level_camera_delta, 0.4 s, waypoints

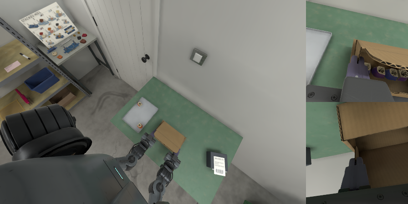R 177 873 -4, 55 51 66, -76 -2 65, 2. L 20 872 124, 56 47 69, 78 -1 -63, 2. Base. Camera 986, 0 92 39, 100 0 0

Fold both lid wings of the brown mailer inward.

R500500501500500500498 L501501499499501501520 B500500500
